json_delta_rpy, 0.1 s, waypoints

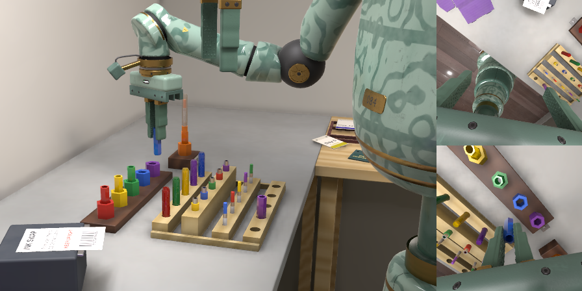R 381 -460 929, -1 1 -100, 55 -83 -1, 14. L 346 -42 1139, 0 0 -100, 0 -100 0, 110. Base. Camera 506 709 1238, -20 -94 -28, -98 21 2

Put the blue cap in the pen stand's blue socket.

{"right": {"position": {"x": 24.1, "y": -11.1, "z": -17.5}, "rotation": {"roll": -0.8, "pitch": 0.1, "yaw": -0.2}, "grip": 0.09}, "left": {"position": {"x": -0.2, "y": 0.3, "z": 0.3}}, "base": {"forward": 0.1, "left": 0.3, "turn_left": 0.0}}
